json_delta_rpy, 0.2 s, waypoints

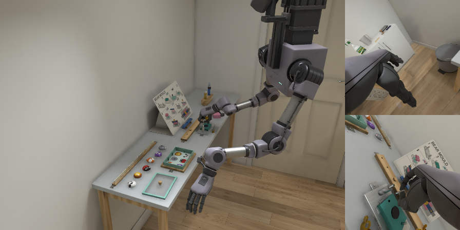R 380 -424 72, 18 -26 -95, 98 -8 21, 0, tips 15 36 108, 21 51 109, 5 45 63, -12 43 56, -28 40 51. L 590 424 117, 1 0 -100, -74 -67 -1, 96, tips 15 12 123, 26 -105 124, 5 -106 125, -16 -106 122, -40 -102 103. Base. Camera 813 1446 1048, -10 -90 -43, -99 12 -2

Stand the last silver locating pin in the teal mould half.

{"right": {"position": {"x": -10.8, "y": -3.1, "z": -19.0}, "rotation": {"roll": -1.6, "pitch": 2.4, "yaw": -0.8}, "thumb": {"thumb_x": 1.2, "thumb_y": 4.9, "thumb_z": -2.2}, "index": {"index_x": 0.1, "index_y": -4.3, "index_z": -2.2}, "middle": {"middle_x": 0.0, "middle_y": 0.0, "middle_z": -0.1}, "ring": {"ring_x": 0.1, "ring_y": 0.0, "ring_z": -0.1}, "little": {"little_x": 0.2, "little_y": 0.1, "little_z": -0.1}}, "left": {"position": {"x": 0.7, "y": 0.7, "z": 0.6}, "rotation": {"roll": 0.1, "pitch": -0.1, "yaw": 0.0}}, "base": {"forward": 0.1, "left": 0.0, "turn_left": 0.0}}
